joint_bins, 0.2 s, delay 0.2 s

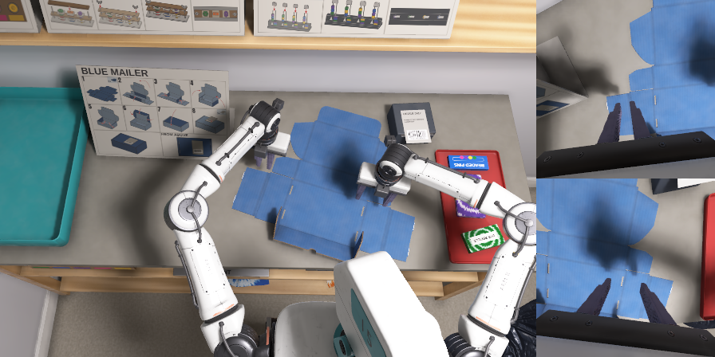R joints 116 23 -116 91 115 -76 73, 481 -104 883, 0 0 -100, -23 -97 0, 67. L joints 110 27 -113 67 112 -85 21, 572 208 894, -1 0 -100, -24 -97 0, 20. Torso joints 258. Base. Camera 8 183 2127, 39 1 -92, 4 -100 1

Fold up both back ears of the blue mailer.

125 144 120 131 121 132 115 40 118 126 123 125 126 140 127 40 128 128 128 128
